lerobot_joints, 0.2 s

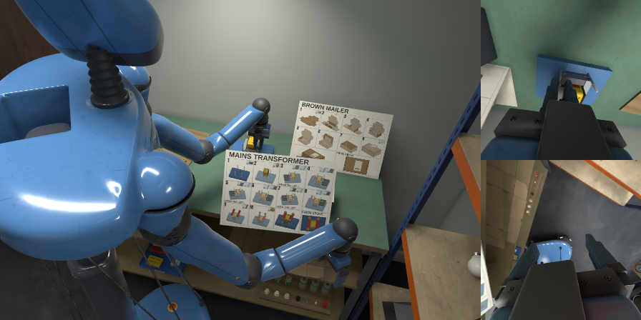R joints 3 27 81 0 -108 -3, 590 -241 906, 0 0 -100, 0 -100 0, 94. L joints 18 35 78 -3 -109 -144, 611 400 965, 5 7 -100, -82 58 0, 15. Torso joints 708. Base. Camera 34 -693 1936, 31 69 -65, 92 -38 4
{"right_j1.pos": 2.9, "right_j2.pos": 27.0, "right_j3.pos": 81.2, "right_j4.pos": 0.0, "right_j5.pos": -108.2, "right_j6.pos": -2.9, "right_grip.pos": 100, "left_j1.pos": 18.0, "left_j2.pos": 35.3, "left_j3.pos": 77.7, "left_j4.pos": -3.0, "left_j5.pos": -109.1, "left_j6.pos": -144.2, "left_grip.pos": 16, "t1.pos": 708.2, "forward.pos": 0.0, "left.pos": 0.0, "turn_left.pos": 0.0}

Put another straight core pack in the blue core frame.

{"right_j1.pos": 2.9, "right_j2.pos": 27.0, "right_j3.pos": 81.2, "right_j4.pos": 0.0, "right_j5.pos": -108.2, "right_j6.pos": -2.9, "right_grip.pos": 100, "left_j1.pos": 17.9, "left_j2.pos": 35.1, "left_j3.pos": 75.4, "left_j4.pos": -3.0, "left_j5.pos": -107.4, "left_j6.pos": -144.0, "left_grip.pos": 0, "t1.pos": 708.2, "forward.pos": 0.0, "left.pos": -0.1, "turn_left.pos": 0.0}
